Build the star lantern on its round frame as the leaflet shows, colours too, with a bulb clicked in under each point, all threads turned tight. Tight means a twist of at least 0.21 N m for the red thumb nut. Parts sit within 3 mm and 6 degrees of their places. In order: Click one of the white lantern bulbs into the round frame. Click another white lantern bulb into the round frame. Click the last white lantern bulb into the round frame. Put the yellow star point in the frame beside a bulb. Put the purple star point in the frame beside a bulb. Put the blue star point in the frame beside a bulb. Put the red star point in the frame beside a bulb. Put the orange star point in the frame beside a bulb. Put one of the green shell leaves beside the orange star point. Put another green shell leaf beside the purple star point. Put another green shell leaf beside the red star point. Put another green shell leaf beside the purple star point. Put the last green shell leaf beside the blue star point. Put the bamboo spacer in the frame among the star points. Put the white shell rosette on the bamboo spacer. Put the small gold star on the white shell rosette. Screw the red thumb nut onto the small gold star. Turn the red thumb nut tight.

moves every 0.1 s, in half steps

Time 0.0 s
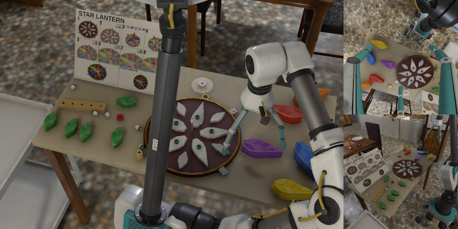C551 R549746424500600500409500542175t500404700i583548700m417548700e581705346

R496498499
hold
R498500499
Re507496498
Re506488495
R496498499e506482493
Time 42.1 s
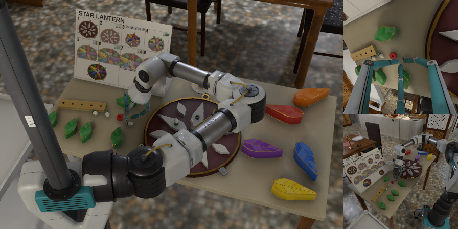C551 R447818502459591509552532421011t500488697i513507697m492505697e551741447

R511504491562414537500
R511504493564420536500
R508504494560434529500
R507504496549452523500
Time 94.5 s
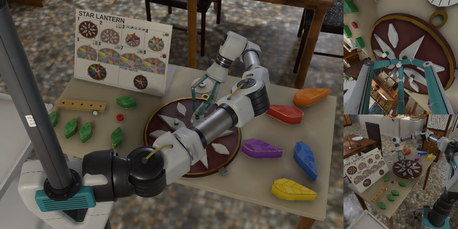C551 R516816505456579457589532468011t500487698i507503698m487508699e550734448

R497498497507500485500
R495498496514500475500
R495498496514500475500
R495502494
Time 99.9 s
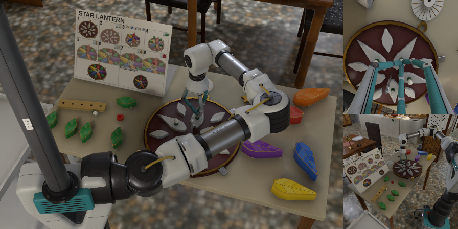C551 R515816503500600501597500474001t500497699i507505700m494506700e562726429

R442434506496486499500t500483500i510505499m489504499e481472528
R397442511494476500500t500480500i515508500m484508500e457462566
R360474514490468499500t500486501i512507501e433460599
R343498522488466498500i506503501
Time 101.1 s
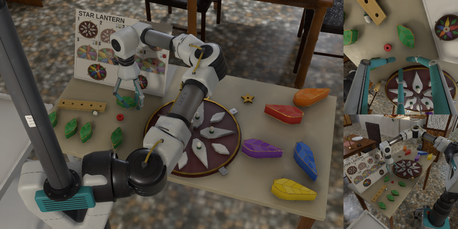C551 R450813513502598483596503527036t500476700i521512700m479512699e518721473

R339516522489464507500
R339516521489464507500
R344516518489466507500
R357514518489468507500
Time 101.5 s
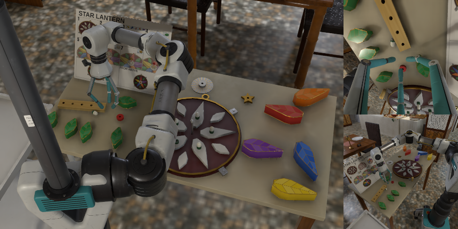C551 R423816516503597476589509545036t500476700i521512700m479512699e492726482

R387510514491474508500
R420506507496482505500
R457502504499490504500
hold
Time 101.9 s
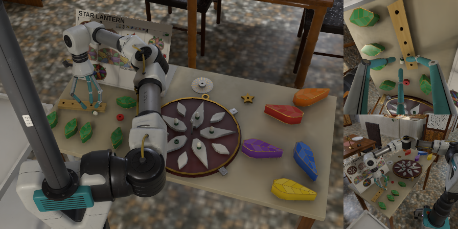C551 R408817518503596472582513555036t500476700i521512700m479512699e475731484

hold
hold
R499498498
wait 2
R498510499
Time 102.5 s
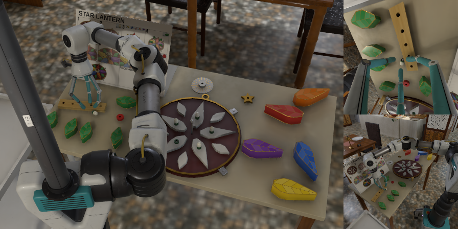C551 R407817518502596472582514556036t500476700i521512700m479512699e475731484

R500522500
R500530500
R501528498
hold
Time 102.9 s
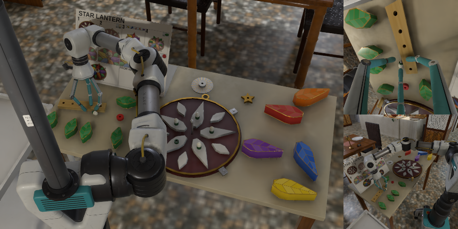C551 R407822519502596472582514556035t500476700i520512699m479512699e474734484

R499508498
R500502506
R501502517
R503500524i503502501
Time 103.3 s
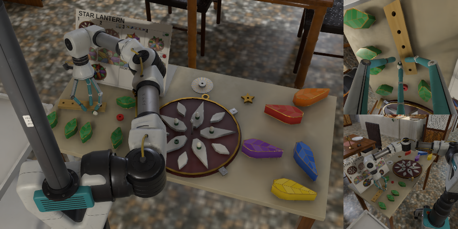C551 R407822520502596473582514556033t500476700i518510699m479512699e473734484

R505500526
R503500518i505504501
R502498509i506504501
R499486502i506504502
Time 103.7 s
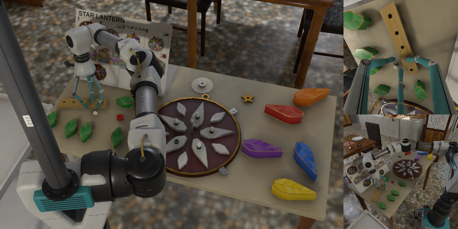C551 R408822523502596472582514556034t500476700i519511699m479512699e471735484

R500472500i506504502
R498458499i505503502
R499450498i499500500
R497460497i497498499
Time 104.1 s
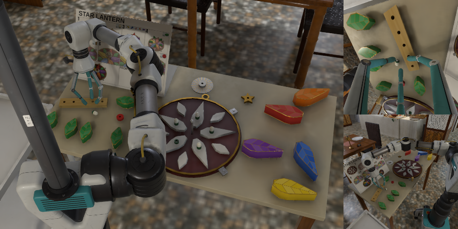C551 R408816524502596473582514556038t500476700i524514700m479512699e472733484

hold
hold
hold
hold
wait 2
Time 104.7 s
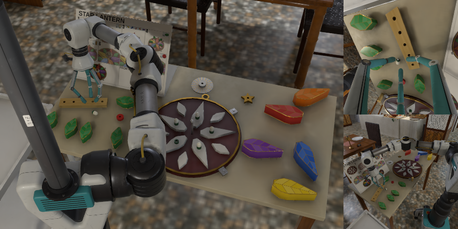C551 R408815524502596472582514556036t500476700i522513700m479512699e472731484

R503500490511488512500t500505500i495497500m504498500
R509502484524476526500e599478496
R516502475540462541500m504498500e654474488
R520504468551452551500t500508498i490494497m510494497e681490475
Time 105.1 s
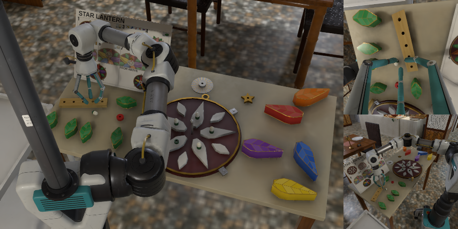C551 R409816523491599486571516569025t500481700i516509699m483510699e484728483

R519506464560446551500t500501500i499500500m501499500e683502461
R518506462566444551500
R514506460570446546500t500496501
R514510460573448541500
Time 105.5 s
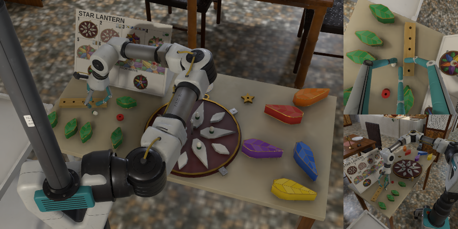C551 R410817520467594513546504589023t500482700i515509699m484509699e514729476

R513510462573452535500i501500500
R510510466570458530500
R507508471558466522500
R503506478542476515500
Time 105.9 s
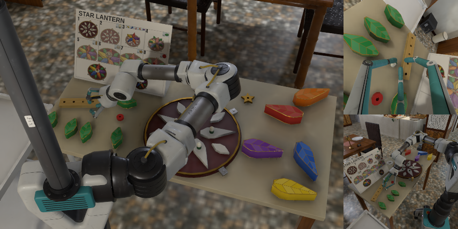C551 R411818516444574538524470593025t500481700i516509699m484509699e531735466

R500502487525488507500
hold
hold
R499498498
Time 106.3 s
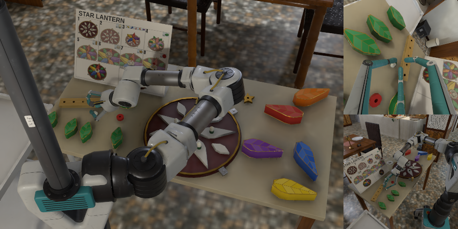C551 R411818515441569541521464591025t500481700i516509699m484509699e535737463

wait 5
R498500499
hold
hold
R499500498
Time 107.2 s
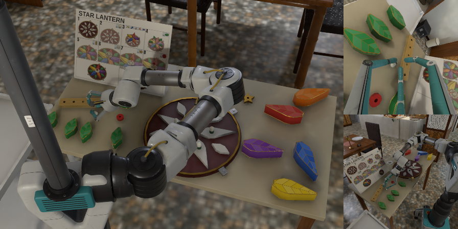C551 R411818515441569541521464591025t500481700i516509699m484509699e535737463

hold
hold
R499518498
R499538498500498500500
R497548497
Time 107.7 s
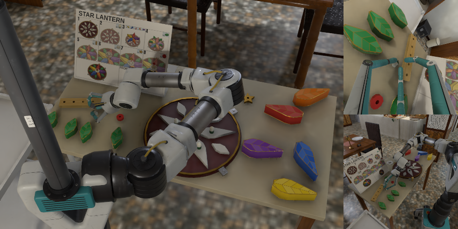C551 R412820515441570541521464591025t500481700i516509699m484509699e535739463

R497544497e493520504
R499528498
hold
R501506498
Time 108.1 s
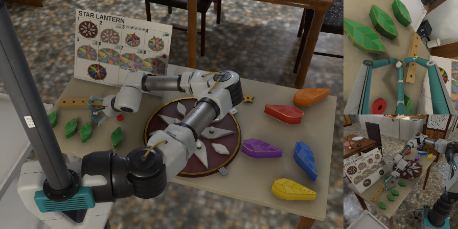C551 R411826515440569541521464591023t500483699i516509699m484510699e534741464

Rt500501500i498499500m502499500
Rt500503501i496498500m503497500
Rt500503501m503497500
Rt500499501i496497500m499500500
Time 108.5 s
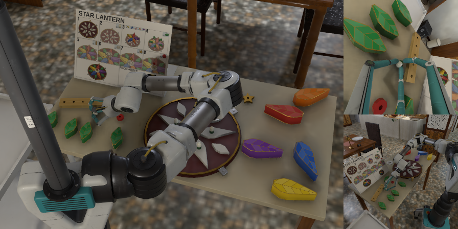C551 R411826515440569541521464591017t500486699i513507699m487509699e534741464

Rt500497500i496497500
Ri496497500
Ri499500500
Rt500503500i495498498m504497499
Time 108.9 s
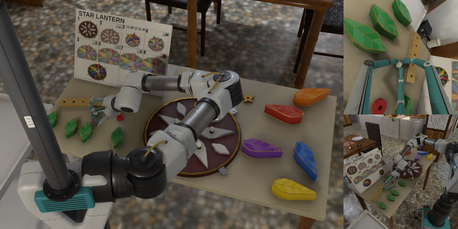C551 R411826515440569541521464591016t500485699i511505700m486509699e534741464

Rt500505499i493496497m506495498
hold
hold
R503474497498502499500i493498498
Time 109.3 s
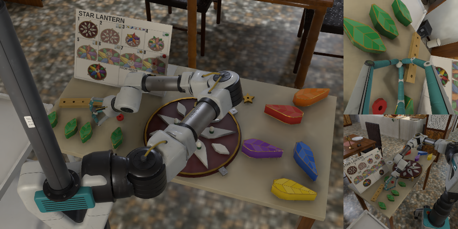C551 R411826515440569541521464591013t500487699i510505699m487508699e534741464

R511446493493506504500
R542424479471522514500
R578422463449542524500t500502500i502500501m503497499
R614430449426562532500
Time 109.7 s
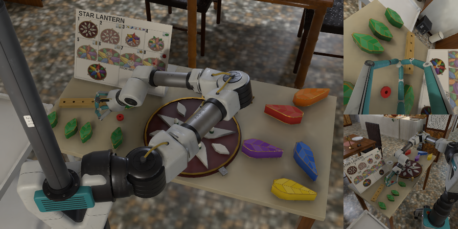C551 R419816512440571537536483592011t500486699i507504699m488508699e540737458

R633438440414572537500t500503499m504496498
R641444434407578537500t500505498i496498498m505495498e607494361
R644446432404582534500t500506498i495497498
R642446432403584529500
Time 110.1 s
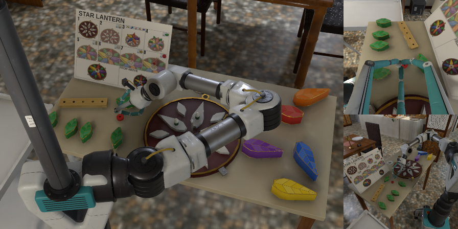C551 R443807501440575526571536561010t500487699i506503698m488508699e558735437

R641446434402584527500i497498499
R641448434403584523500m505494498
R643448434402586519500
R643446434402586514500
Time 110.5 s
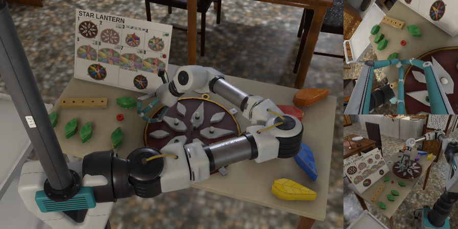C551 R464800490438577514579562503010t500487699i506503698m488508699e568735414

R643448434403586510500
R640458436404584507500
R633476440410580502500
R602520453429560500500
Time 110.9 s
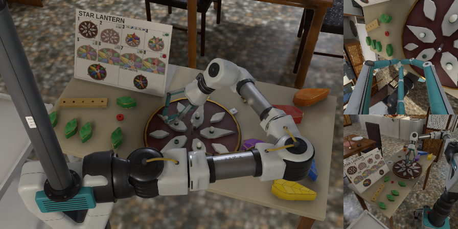C551 R487793479438578502559549436010t500487699i506503698m488508699e571736397

R566566470452540498500
R530602484t500505499i499499500m504495499
R511612493490508497500t500504499i500499500m503495499
R501598496
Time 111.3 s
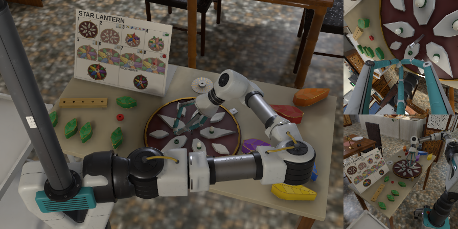C551 R496806475437578496547533418011t500487699i507504699m487508699e571736394

R499576498
R499544498
R499520498
hold
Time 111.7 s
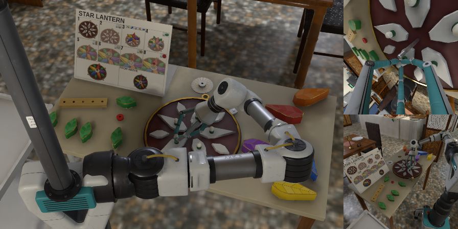C551 R496816475438578496546533418011t500487699i507503699m487508699e571737396

hold
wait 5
R496496499
hold
hold
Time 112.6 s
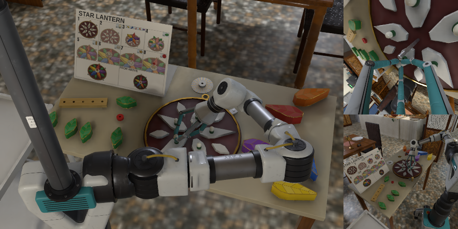C551 R496816475438578496547533418011t500487699i507503699m487508699e571737396

R499496498
R499496498
hold
Ri499500500m504495498
R497496497500500494500
R497496497501500484500
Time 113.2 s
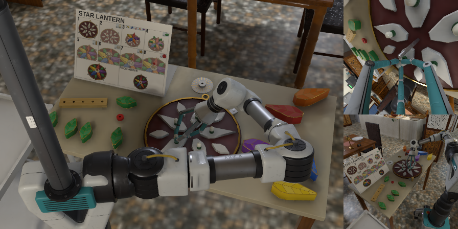C551 R496816475439579496547532418011t500487699i507504699m487508699e571737396

R494496498502500473500
R494496500502500467500
R494498500502500471500
R496500499501500482500
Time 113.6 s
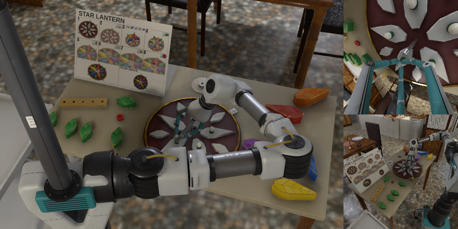C551 R496816475451587497551526418011t500487699i507504699m487508699e571736399

R499504498
R499508498
R499512498
R499514498
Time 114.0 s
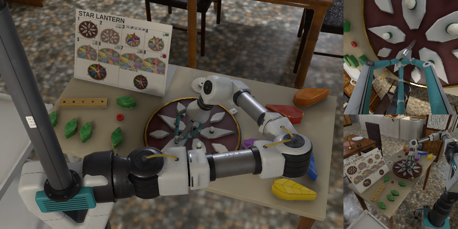C551 R497818475455589497552524418011t500487699i507504699m487508699e571737400

R499510498
hold
hold
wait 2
Rt500502499m502498499
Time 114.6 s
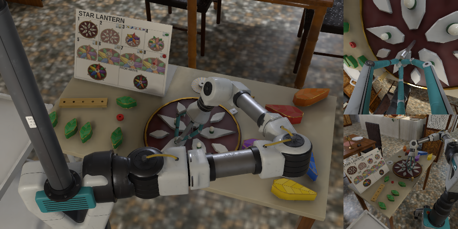C551 R497820475455589497552524418011t500487699i507504699m487508699e571737400

Rt500501500i500500501m501500500
Rt500499500i501501500m499500500
Rt500498500i502501500m498501500
Rt500498500i503501500m498501500
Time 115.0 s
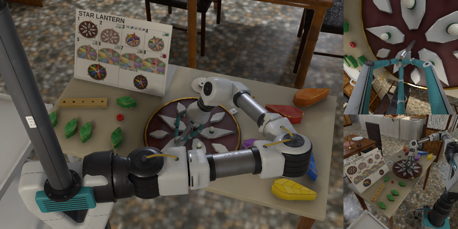C551 R497820475455589497552524418013t500486699i507504699m487509699e571737400

R498498499t500497500i503502500m497501500
Rt500497500i508505500m497501500
Rt500497500m498500500
hold
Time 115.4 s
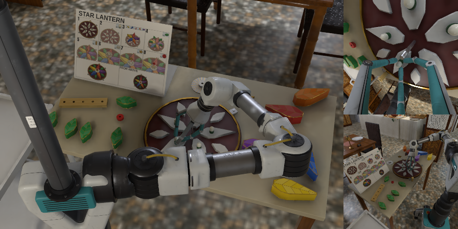C551 R497820475455589497552524418023t500482699i514508699m483510699e571737400

R497498497i502501500
R493492496501500490500
R487480496502500473500
R480464496502498459500t500504500i496498500m504498500
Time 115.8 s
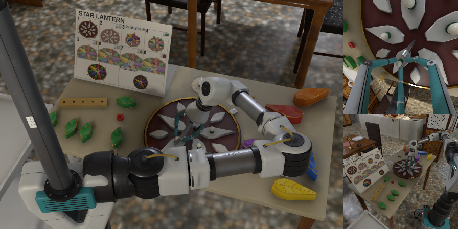C551 R496819475459591497553522418026t500481699i517510699m483510699e571737401

R478454497503500449500
R478460497504500445500t500504500i496498500m504498500
R478476497505500443500t500504500i496498500m504498500
R482492497504500453500t500504500i496498500m504498500
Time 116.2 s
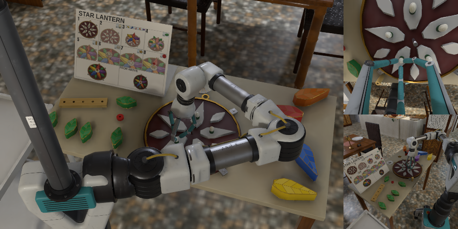C551 R495814474483599498557509419017t500485699i512507699m487508699e568735414

R488498498t500504500i496498500m504497500
Rt500504500i496498500m504497500
R499498498501500496500t500504500i497498500m504497500
Rt500504500i497498500m504498500
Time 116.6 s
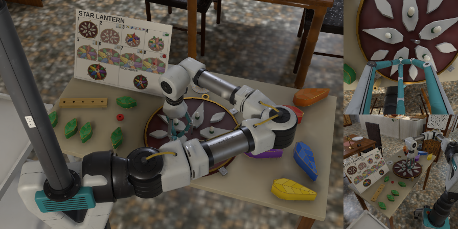C551 R494814475500600500558500419005t500491699i507505699m492504699e565735422

Rt500504500i496498500m504498500
Rt500504500i496498500m504498500
Rt500501500i498498499m503498499
R497498497t500505498i494496497m507496497
R497502497
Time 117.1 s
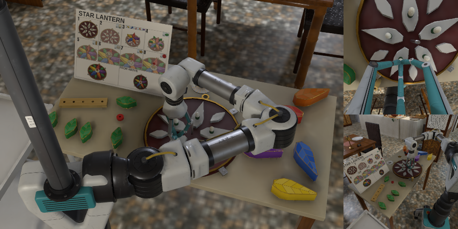C551 R494814475500600500558500419000t500494699i505503699m495503700e565735422

R497510497
R499518498
R499524498
R499530498t500507497i490494496m510494496
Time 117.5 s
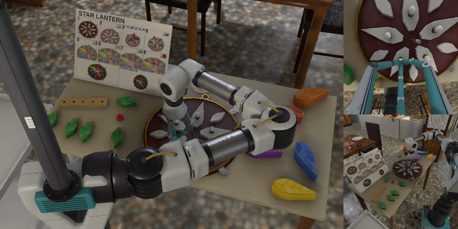C551 R494815474500600500558500419000t500495699i505503698m495503699e565735422

R500536500
R500534500
Ri490495498
hold
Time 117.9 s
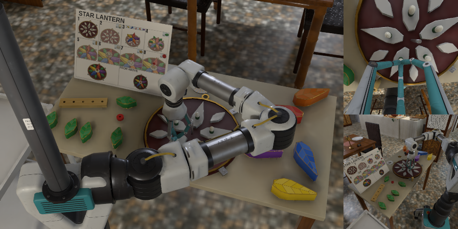C551 R494816474500600501558500419000t500495699i506503697m495503698e565735422

hold
R511490491500504500500t500503499i494497499m506496499
R529454481500508500500t500487501i509506502m491505502
R567446459500518500500t500470501i526516502m474516502
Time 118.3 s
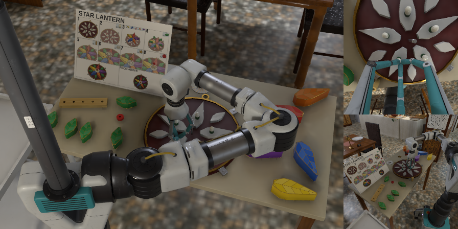C551 R496815474500600500557500418002t500491699i506503698m494502699e566735420

R600452438502528501500t500466501i531519501m468519501
R624478420500536500500t500478500
R633492419500540500500e524510315
R635496418498540499500e509518317
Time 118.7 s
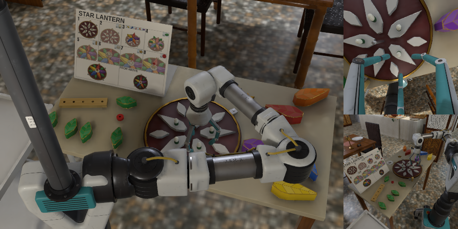C551 R514809463500600501541501409073t500457700i537522699m463521700e571735395

R635496418498540499500i501500500
R635496418498540499500
R635498419500540500500
R635498419501540498500e465508358
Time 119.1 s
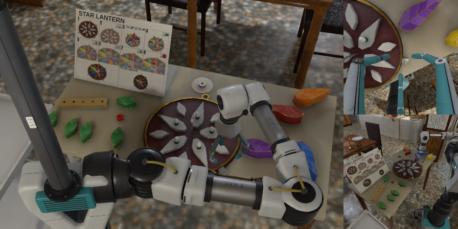C551 R540809448499600501517501401074t500457700i537522699m462522700e569738367

R635498418501540498500e460508375
R635496418499540498500e460510390
R637496418498540499500e461506407
R637496420498540499500e463506420
